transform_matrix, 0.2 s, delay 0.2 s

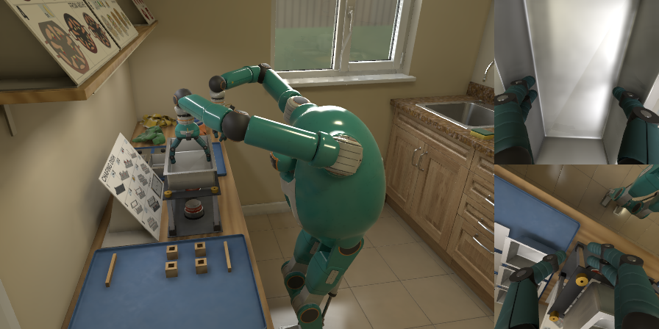R 360 -340 202, 0 1 -100, -52 85 0, 31, tips 0 -24 145, 12 24 146, -12 23 146. L 492 -104 211, -2 0 -100, 100 1 -2, 117, tips 0 65 146, 12 -69 147, -12 -70 147. Base. Camera 456 1148 775, -13 -89 -43, -99 15 -1
right matrix: -0.853 -0.522 0.005 0.360 -0.522 0.853 0.006 -0.340 -0.007 0.002 -1.000 0.202; gripper: 0.031; thumb: 0.000 -0.024 0.145; index: 0.012 0.024 0.146; middle: -0.012 0.023 0.146
left matrix: -0.013 1.000 -0.015 0.492 1.000 0.013 -0.001 -0.104 -0.001 -0.015 -1.000 0.211; gripper: 0.117; thumb: 0.000 0.065 0.146; index: 0.012 -0.069 0.147; middle: -0.012 -0.070 0.147
base: 0.000 0.000 0.000

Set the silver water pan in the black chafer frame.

right matrix: -0.853 -0.522 0.005 0.360 -0.522 0.853 0.006 -0.340 -0.007 0.002 -1.000 0.203; thumb: 0.000 -0.025 0.145
left matrix: -0.014 1.000 -0.014 0.492 1.000 0.014 -0.002 -0.104 -0.002 -0.014 -1.000 0.205; gripper: 0.126; thumb: 0.000 0.091 0.133; index: 0.012 -0.092 0.136; middle: -0.012 -0.092 0.136
